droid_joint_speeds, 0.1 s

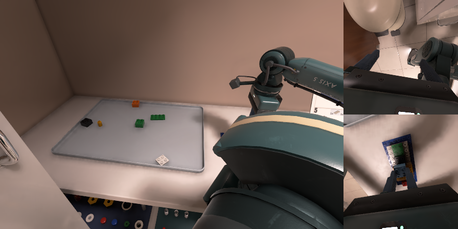R joints 89 133 -81 121 -85 97 -40, 142 -545 876, -1 1 -100, 49 -87 -1, 24. L joints -46 14 -2 125 1 -80 -161, 133 283 528, 0 13 -99, 13 -98 -13, 110. Torso joints 265. Base. Head -50 36. Camera 86 -67 1209, 52 -62 -58, -77 -64 0

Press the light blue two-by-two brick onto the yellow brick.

[0.00, 0.05, -0.02, -0.02, -0.01, -0.02, -0.07, 0.88, 0.00, 0.00, 0.00, 0.00, 0.00, 0.00, 0.00, 0.00, 0.000, 0.000, 0.000, 0.00, 0.00, 0.00]
